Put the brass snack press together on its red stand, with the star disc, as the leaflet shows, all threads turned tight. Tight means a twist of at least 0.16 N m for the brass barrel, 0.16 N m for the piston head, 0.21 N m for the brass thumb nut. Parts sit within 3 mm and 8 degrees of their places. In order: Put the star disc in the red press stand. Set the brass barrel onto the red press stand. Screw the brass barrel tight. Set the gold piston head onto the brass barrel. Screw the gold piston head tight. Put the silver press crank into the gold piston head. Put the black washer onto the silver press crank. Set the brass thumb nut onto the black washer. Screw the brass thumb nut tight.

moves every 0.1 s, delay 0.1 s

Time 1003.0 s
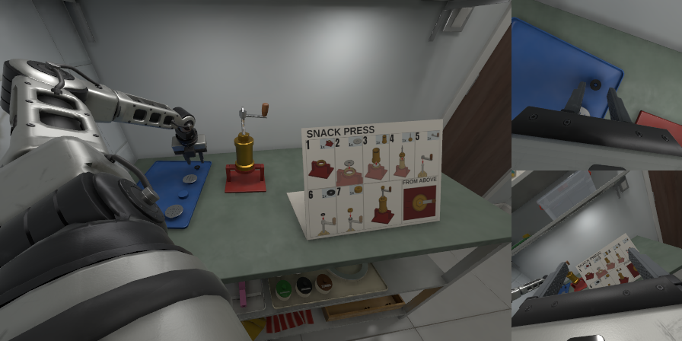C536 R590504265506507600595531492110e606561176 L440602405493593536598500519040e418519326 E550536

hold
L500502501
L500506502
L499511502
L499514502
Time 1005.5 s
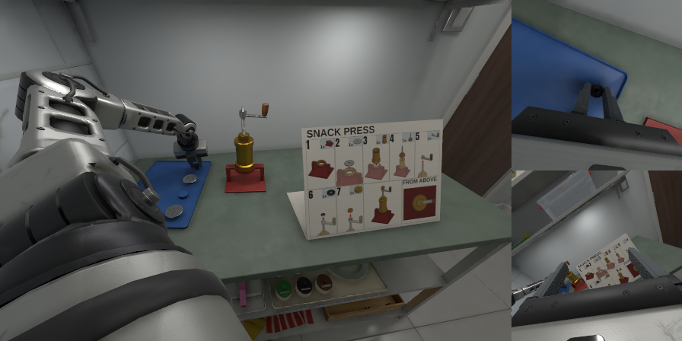C536 R590504265506507600595531492110e606561176 L440607406493593536598500519022e418523328 E550536

L513467492499503500500
L520463488499504500500
L525463485499506500500
L529463482500507500500
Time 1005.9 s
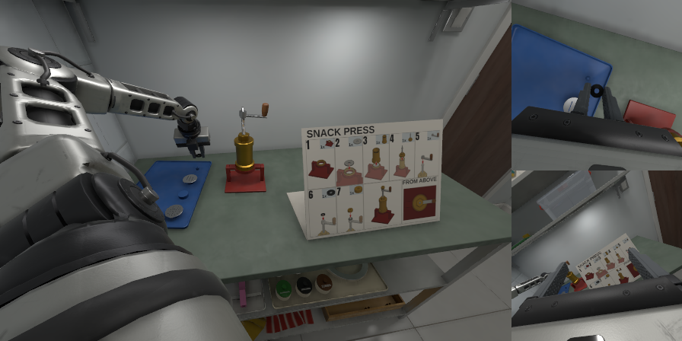C536 R590504265506507600595530492110e606561176 L447592402495593536599500514022e417515324 E550536

L530463481500507500500
L531463481499507500500
L531463482499507499500
L531463482500508499500
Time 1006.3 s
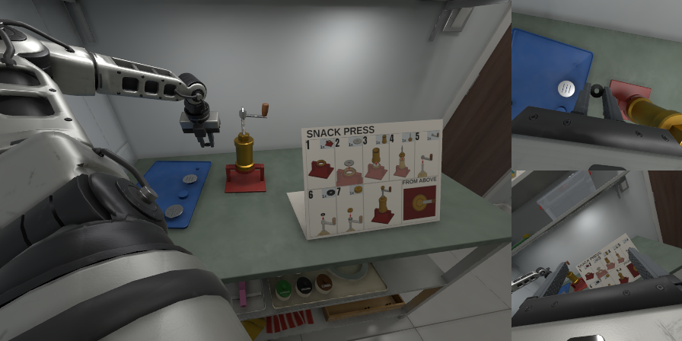C536 R590504265506507600595531492110e606561176 L460576394498593536600500503022e416508320 E550536

L530463482500508500500e500495497
L530463482499507500500
L531464482499507500500
L531464481500507500500
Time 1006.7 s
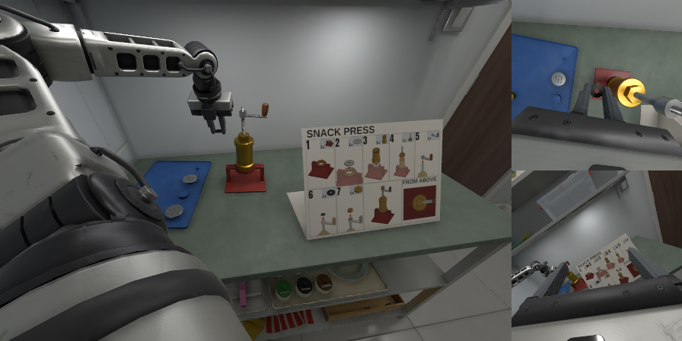C536 R590504265506507600595531492110e606561176 L473560386503593536600500492022e417505319 E550536

L530464482501507500500
L527467484500507499500
L523473486500506499500
L516481490500504499500
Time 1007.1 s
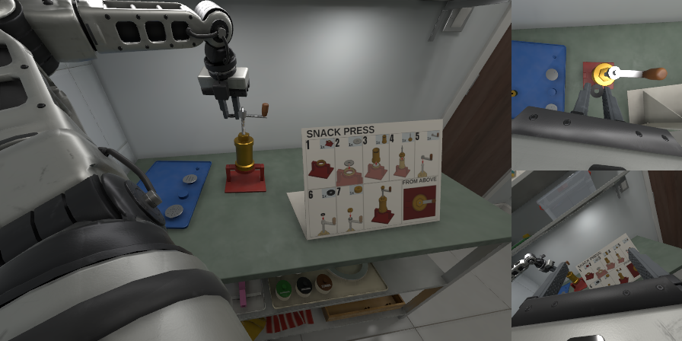C536 R590504265506507600595531492110e606561176 L485545379507593536598500482022e420500320 E550536

L510488494500502500500
L505494498
hold
hold
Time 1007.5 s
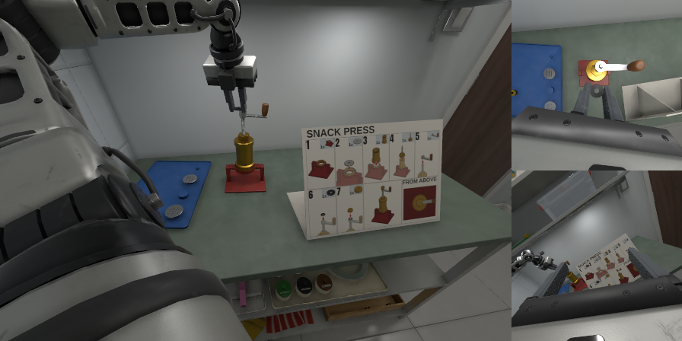C536 R590504265506507600595531492110e606561176 L489541376508593536598500479022e423497320 E550536

L500500500
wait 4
L500500503
L501500508
L503500514
L504500519
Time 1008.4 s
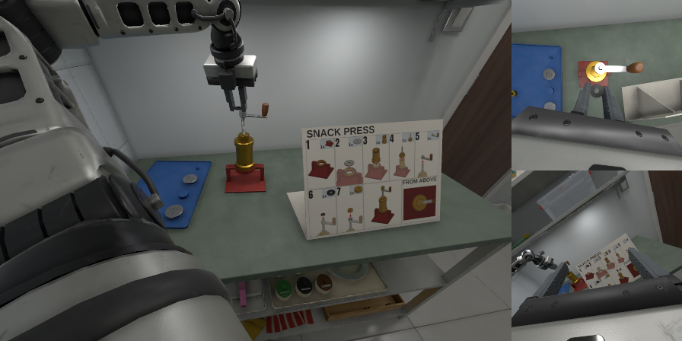C536 R590504265506507600595531492110e606561176 L489541378508593536598500479022e424497320 E550536

L504501520
L503502518
L502502512
L501501506
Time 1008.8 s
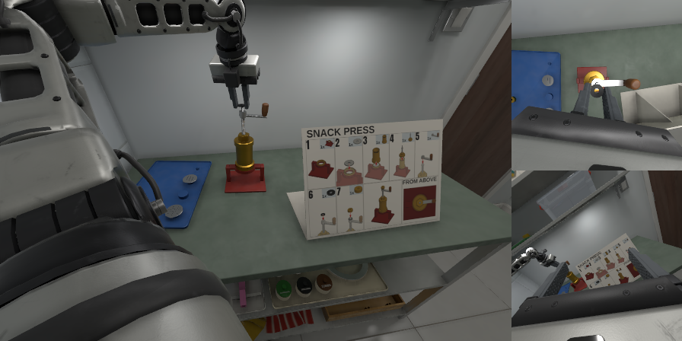C536 R590504265506507600595531492110e606561176 L491541386508593536598500479022e429496323 E550536

L501500503
hold
L500500500
hold
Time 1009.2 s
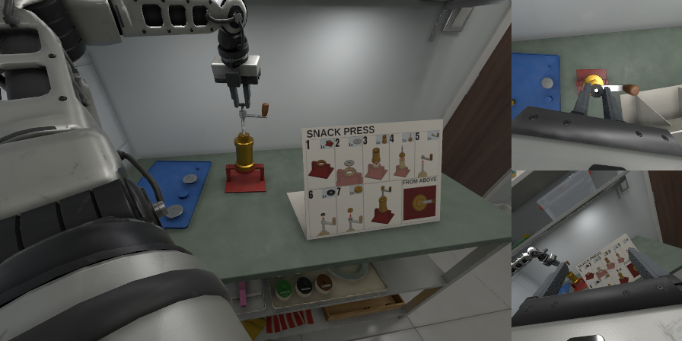C536 R590504265506507600595531492110e606561176 L491541387508593536598500479022e430496324 E550536

hold
L500501500
L500502500
L500503500
L500504500
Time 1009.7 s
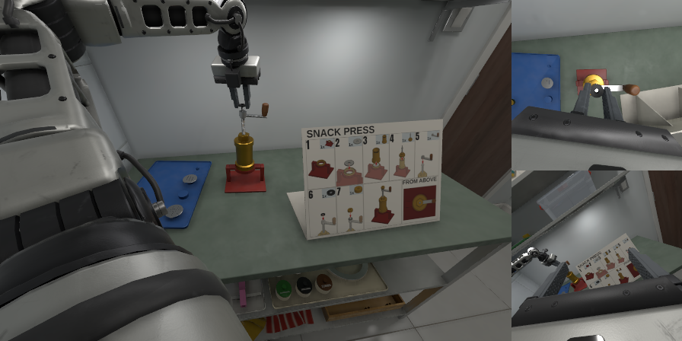C536 R590504265506507600595531492110e606561176 L491542387508593536598500479022e429496324 E550536

L500505500
L500506500
L500505500
L500505500
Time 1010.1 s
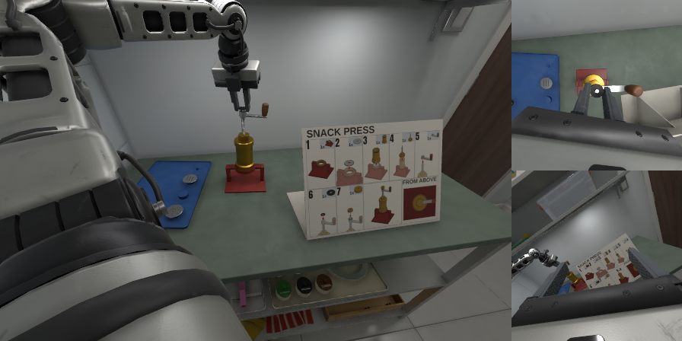C536 R590504265506507600595531492110e606561176 L491544387508593536598500479022e429497324 E550536

L500505500
L500504500
hold
hold
